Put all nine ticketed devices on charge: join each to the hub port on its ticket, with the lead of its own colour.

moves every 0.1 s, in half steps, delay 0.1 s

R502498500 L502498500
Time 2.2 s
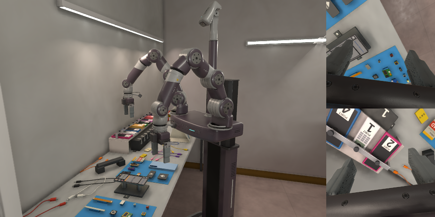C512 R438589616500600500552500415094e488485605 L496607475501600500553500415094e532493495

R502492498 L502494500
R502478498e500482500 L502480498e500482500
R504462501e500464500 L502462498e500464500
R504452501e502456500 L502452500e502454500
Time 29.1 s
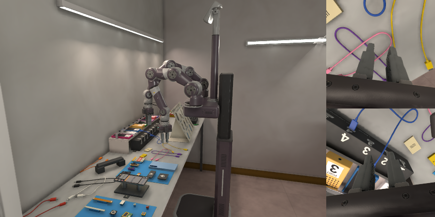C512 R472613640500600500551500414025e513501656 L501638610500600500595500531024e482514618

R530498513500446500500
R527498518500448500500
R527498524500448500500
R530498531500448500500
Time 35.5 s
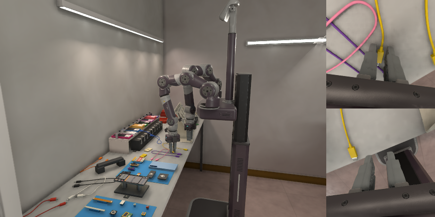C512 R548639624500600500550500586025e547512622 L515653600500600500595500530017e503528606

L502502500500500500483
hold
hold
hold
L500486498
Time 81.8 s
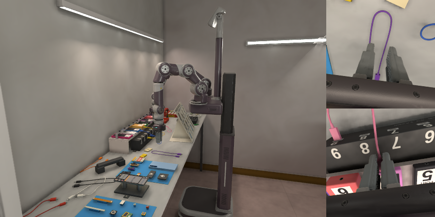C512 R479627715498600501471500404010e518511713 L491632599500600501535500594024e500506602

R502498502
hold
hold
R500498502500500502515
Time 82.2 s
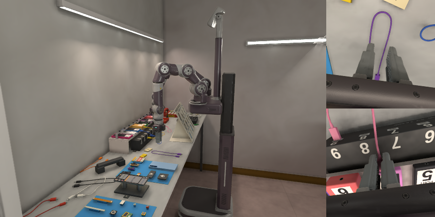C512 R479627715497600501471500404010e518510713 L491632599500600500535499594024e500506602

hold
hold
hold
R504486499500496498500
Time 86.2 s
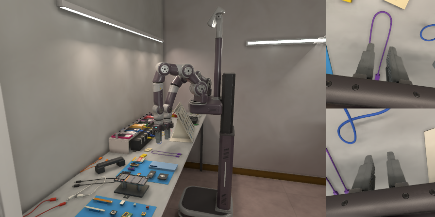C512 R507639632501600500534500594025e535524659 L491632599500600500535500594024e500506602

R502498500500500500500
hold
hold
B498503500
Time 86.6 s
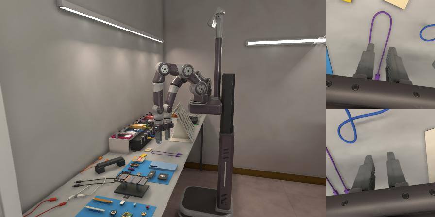C512 R507639632501600500534500594025e535524659 L491632599500600500535500594024e500506602

B491510500
B481520500
B471530500
B464537500
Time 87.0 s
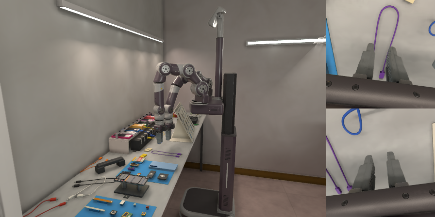C512 R510639626501600500534500594025e538524654 L494632592500600500535500594024e503506597

B460541500
B459543500
B461541500
R499498506 B466535500
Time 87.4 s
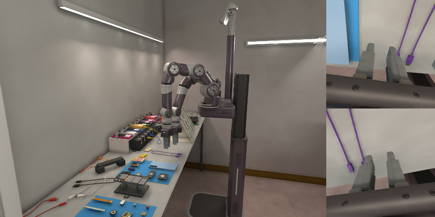C512 R522639602501600500534499594025e549524632 L506632568500600501535499594024e514506575

B473528500
B482519500
B492508500
hold
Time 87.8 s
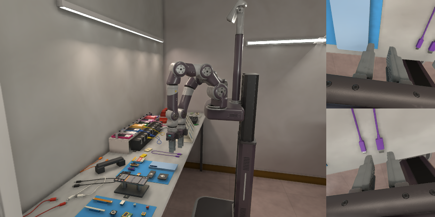C512 R529639589500600501534499594025e556523617 L513632555500600501535499594024e521506560

hold
hold
hold
hold
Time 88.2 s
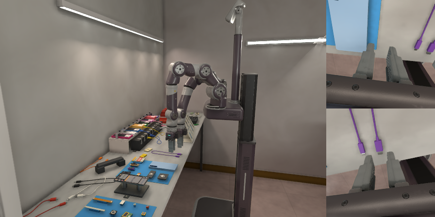C512 R528639590501600500534500594025e556523617 L512632557500600500535500594024e522506560

hold
hold
hold
R491520504
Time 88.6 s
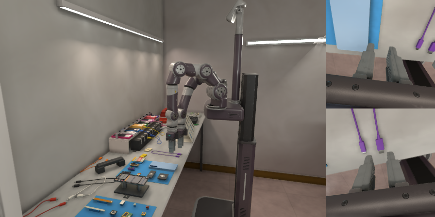C512 R528639590501600500534500594025e557524616 L513632556500600500535500594024e522506559

R480540506
R482550506500502500500
R491550504
R497540503
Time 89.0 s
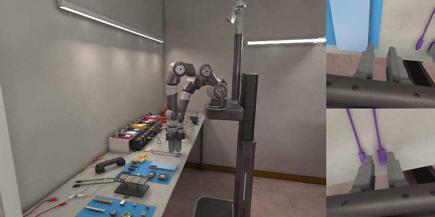C512 R525648590501600500535499594025e554531617 L512632556500600500535500594024e522506559

R502528502
R504518501
R502510500 L502498500
R502506500
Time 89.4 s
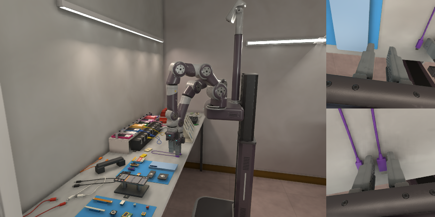C512 R524654591501600500535499594025e553538616 L513632556500600500535500594024e522506559

hold
hold
R502502500500500500475
hold
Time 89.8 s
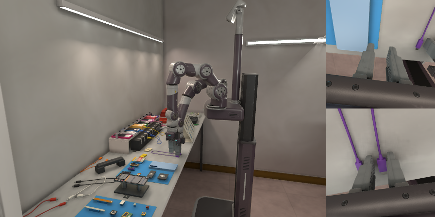C512 R524654591501600500535500594025e554539616 L513632556500600500535500594024e522506559

hold
hold
R505490505 L508500512
R508468512 L518504532
R517456526 L527508553
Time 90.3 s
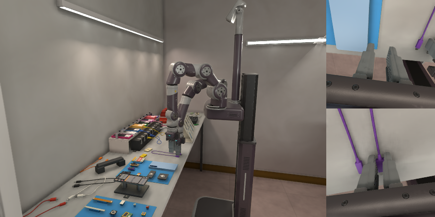C512 R525653591501600500535500594014e554538617 L513633557500600501535499594024e522506560

R534460550 L538512570
R541476564 L540514572
R539496564 L537514567
R532506550 L527510553
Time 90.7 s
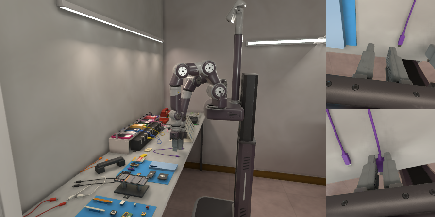C512 R530646600500600500535500594014e554526620 L520636570500600500535500594024e528510572

R523502534 L519506537
R516500522 L512504521
L506500510
R503498503
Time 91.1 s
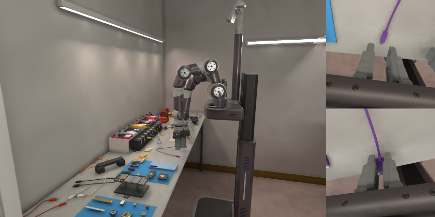C512 R535647608501600500535500594014e554524623 L524638579500600500535500594024e533512579

hold
hold
hold
L494514507500516500500
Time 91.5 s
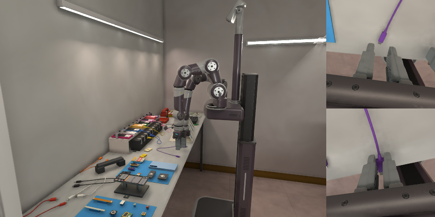C512 R536647608501600500535500594014e554523623 L524638579500600500535500594024e533512579

L489532514500530500500
L489546514500532500500
L494548511500526500500
L497542505500514502500
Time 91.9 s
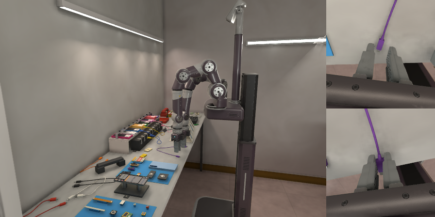C512 R535647608501600500535500594014e554523623 L522645581501600500550499586024e531518581

L500534502
L502522500
L502510500
L502504502
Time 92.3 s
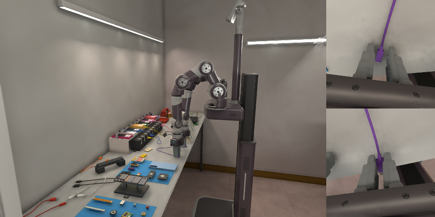C512 R536647608501600500535500594014e554523623 L521653581500600500556500583024e530526582

L502500502
hold
hold
L502500502500500500476
hold
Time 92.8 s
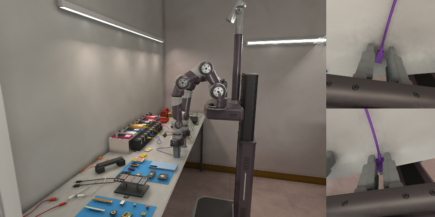C512 R536647608501600500535500594014e554523623 L521653581500600500556500583024e530527582

hold
hold
R499494504500508500500
R494486509500522500500
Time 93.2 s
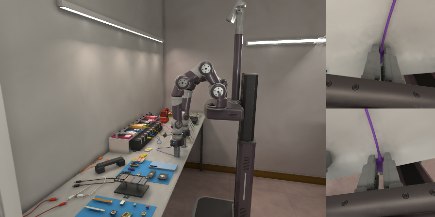C512 R536647608501600500536499593014e554523623 L522653581500600500556500583010e530527582

R491476512500536500500
R488468516500548500500
R486466519500554500500
R486466519500554500500
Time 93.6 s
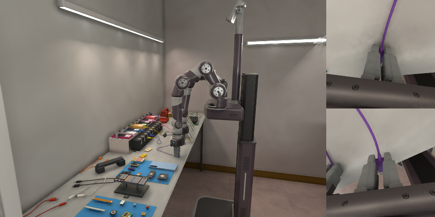C512 R533641611501600500562500578014e553519625 L522653581500600500556500583010e530527582

R486468519500554500500
R486468519500554500500
R486466519500554500500
R486468519500554500500
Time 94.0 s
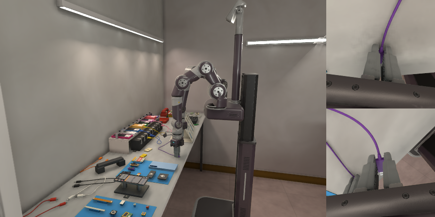C512 R529634615500600499588500547014e552513630 L522653581500600500556500583010e530527582

R483468521502554500500
R483468521502552500500
R483470521500552498500 L500488502500504500500
R481470522500554500500 L497468505500512500500
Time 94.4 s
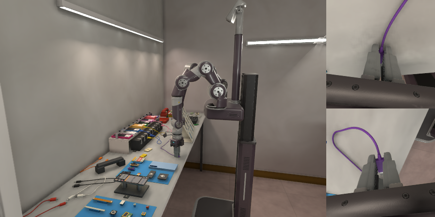C512 R525628619500600500600500508014e552508634 L522653581500600500556500583010e530527582

R483472523500554500500 L494458511500526500500
R482474525500554500500 L490460516500542500500
R482476527500554500500 L488464518500552500500
R480478526500554500500 L486468519500556500500
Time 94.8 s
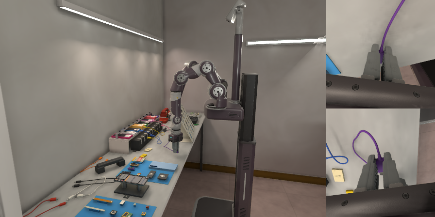C512 R521622624500600500594499467014e551504639 L519645584500600500574500567010e529520583

R478480526500554500500 L483472521500554500500
R475482529500554500500 L483474523500554500500
R475486531500554500500 L480474524500554500500
R477490530500554500500 L480474526500554500500e509482514
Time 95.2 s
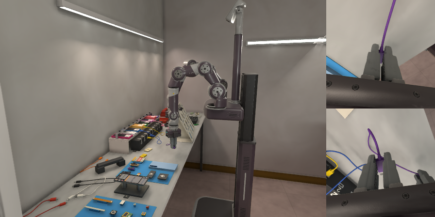C512 R515618630501600499573499432014e550502644 L515639588500600500595500531010e525513587

R477492530502554502500 L480476526500554500500
R475492529502554502500 L480476524500554500500
R473494529500554500500 L478476526500554500500
R475496529500554500500 L478478526500554500500
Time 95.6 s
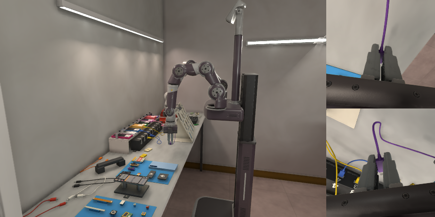C512 R509617636500600500539500408014e549502648 L510634593500600500599500489010e527510590

R475496531500554500500 L478478526500554500500
R475494531500554500500 L480478526500554500500
R478490528500552502500 L480478526500554500500
R480488526500548502500 L480480526500554500500
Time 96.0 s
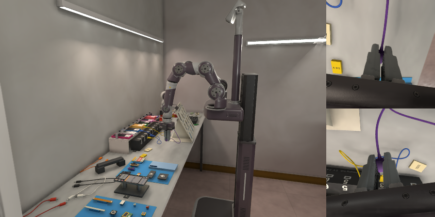C512 R503616643500600500499500400014e546504652 L505629599500600500587500450010e528507593

R485488521500540500500 L480480526500554500500
R489490514500528500500 L480480526500554500500
R494494509502516500500 L478478526500556500500
L478478524500556500500
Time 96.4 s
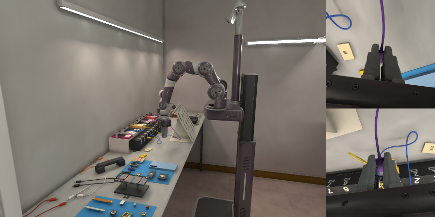C512 R500614647500600500472500404015e545504655 L500625605500600500559499419010e528505596

L478476526500554500500
L480478526500554500500
L480478524500554500500
L480478524500554500500
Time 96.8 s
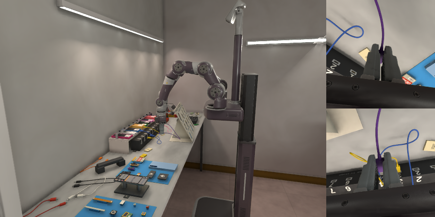C512 R500614647500600500471500404015e545504655 L495621610500600499521499402010e528504599

L480476524502552500500
R504498501 L483476523502550500500
L488480518500540500500
L491486512500528500500
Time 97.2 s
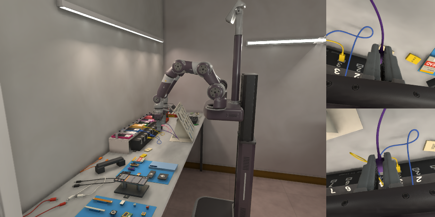C512 R500614647500600500471500404015e545504655 L490616615500600500483500402010e529502600

L494492507500518500500
R502498500 L499496504
hold
hold
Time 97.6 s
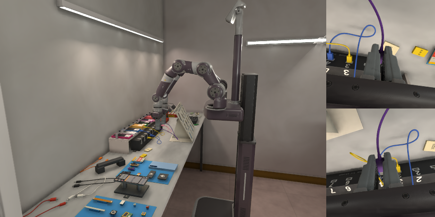C512 R500614647500600500471500404014e545504655 L489615616501600500472500404010e528502601

hold
B501498500
B505490500
B511480500
B516470500
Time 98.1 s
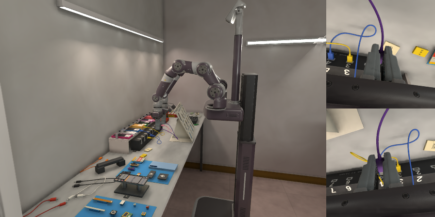C512 R500613648500600501471501404014e545504657 L489615617500600500472500404010e528502603

B521461500
B525453500
B528448500
B529445500
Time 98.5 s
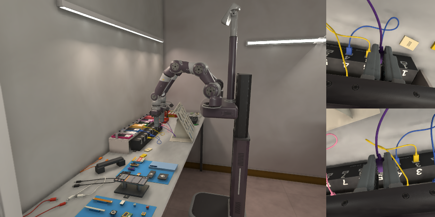C512 R496614667500600500471500404014e541504676 L485615636501600500472500404010e524502621

B530443500
B530443500
B528446500
B526451499
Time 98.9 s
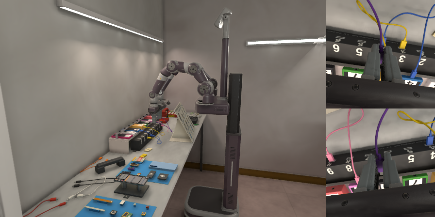C512 R490614694500600500471500404014e536504703 L480615663500600500472500404010e519502648

B523457499
R503498497500500500500 B519465500
B514473500
B508484500
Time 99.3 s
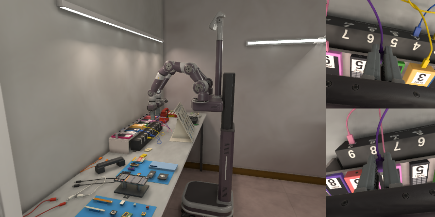C512 R486614717500600500471500404014e532504724 L476615686500600499472499404010e515502670

B503494500
L504498493
hold
hold
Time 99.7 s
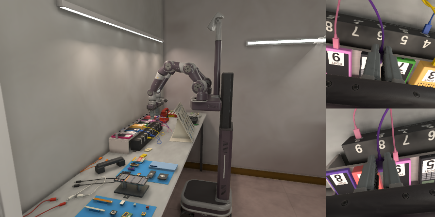C512 R486614721500600500471500404014e531503729 L475614690500600500472500404010e514502674

hold
hold
hold
hold
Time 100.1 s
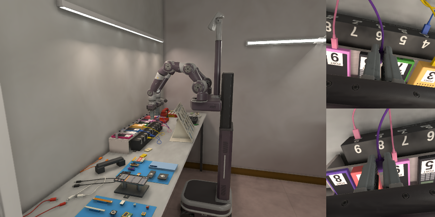C512 R486614721500600500471500404014e531504729 L475615690501600500472500404010e514502674

hold
hold
hold
R515524497 L513506499
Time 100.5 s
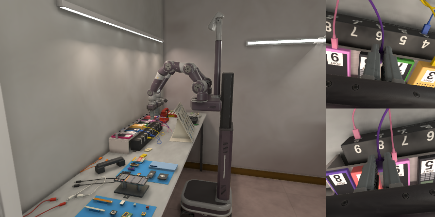C512 R486614720500600500471500404014e531504729 L475615689500600500472500404010e514502674

R528552492 L526516493
R539572488 L535522489
R544580485 L537524488
R542582487 L537524488
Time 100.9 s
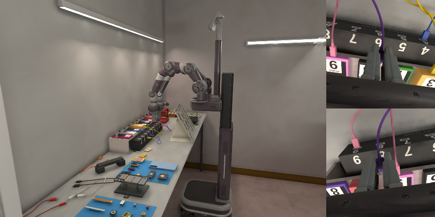C512 R491624719500600500471500404014e529509727 L479618688500600500472500404010e515503674

R535576489 L533520491
R522558494 L524514495
R519554496 L515510495
R519552498 L505506497
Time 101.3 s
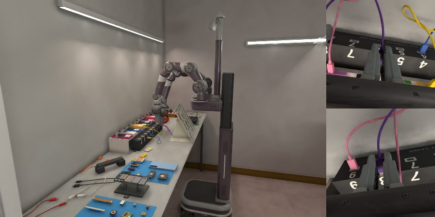C512 R496636717495600501470499404015e528516724 L486622686500600500472500404010e516504675

hold
hold
hold
hold
